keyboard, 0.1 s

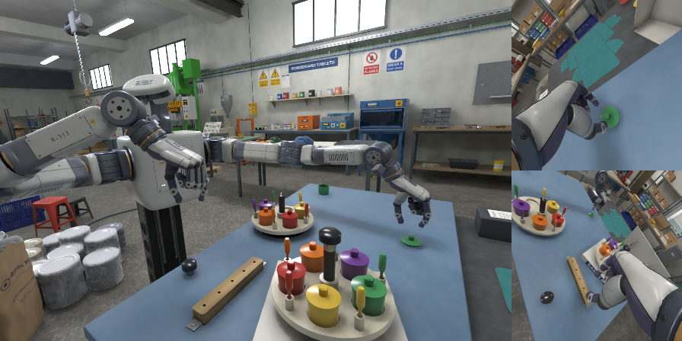R -159 179 534, 0 100 0, 100 0 5, 21, tips 15 21 124, 15 73 126, 7 43 74, -10 40 66, -21 39 60. L 448 342 683, 0 100 -1, -82 0 57, 22, tips 15 -21 124, 15 -72 125, 6 -43 74, -10 -40 66, -21 -39 60. Base. Camera 416, -1 23 97, 100 5 0

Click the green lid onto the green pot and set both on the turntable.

L> d2 f4 s1
